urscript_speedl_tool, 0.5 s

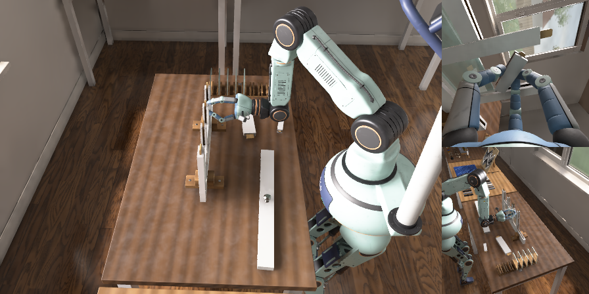R -37 894 1067, -100 -5 4, 6 -75 66, 14, tips 0 -27 148, 7 5 148, -8 5 147. Base. Camera 1097, 0 72 69, 100 0 0

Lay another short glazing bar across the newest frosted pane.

speedl(in_tool([0.001, -0.002, 0.014, 0.01, 0.01, -0.29]), a=5)
rq_move(255)
set_thumb([0.000, 0.000, 0.000])
set_index([0.000, 0.000, 0.000])
set_middle([0.000, 0.000, 0.000])
set_base([0.000, 0.000, 0.000])
